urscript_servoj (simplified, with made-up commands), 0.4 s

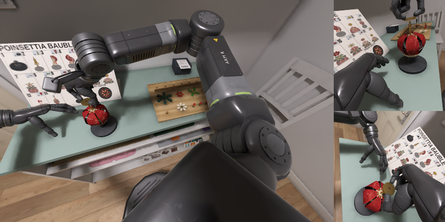R joints 113 36 -98 114 72 -60 61, 485 -34 978, 0 9 -100, 90 44 4, 17, tips 17 24 107, 17 68 108, 7 44 68, -10 41 61, -22 40 55. L joints 67 21 -43 51 106 -86 -48, 563 85 861, -37 -39 -84, -31 91 -29, 96, tips 15 12 123, 21 -106 124, 4 -106 125, -13 -107 122, -28 -104 102. Torso joints 230. Base. Head -43 49. Camera 100 -53 1309, 40 -44 -80, -67 -74 7
right: servoj([1.9667, 0.6259, -1.7170, 1.9844, 1.2520, -1.0443, 1.0702])
right: rq_move(210)
right: set_thumb([0.017, 0.024, 0.107])
right: set_index([0.017, 0.068, 0.108])
right: set_middle([0.007, 0.044, 0.068])
right: set_ring([-0.010, 0.041, 0.061])
right: set_little([-0.022, 0.040, 0.055])
left: servoj([1.1661, 0.3624, -0.7501, 0.8867, 1.8441, -1.5006, -0.8442])
left: rq_move(0)
left: set_thumb([0.015, 0.012, 0.123])
left: set_index([0.021, -0.106, 0.124])
left: set_middle([0.004, -0.106, 0.125])
left: set_ring([-0.013, -0.107, 0.122])
left: set_little([-0.028, -0.104, 0.102])
set_torso([0.230])
set_base([0.000, 0.000, 0.0000])
set_head([-0.7418, 0.8546])

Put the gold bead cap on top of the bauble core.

right: servoj([1.9467, 0.6278, -1.7257, 1.9922, 1.2227, -1.0350, 1.0824])
right: rq_move(218)
right: set_thumb([0.017, 0.025, 0.106])
right: set_index([0.017, 0.065, 0.107])
right: set_middle([0.006, 0.044, 0.068])
set_base([0.000, 0.000, 0.0001])
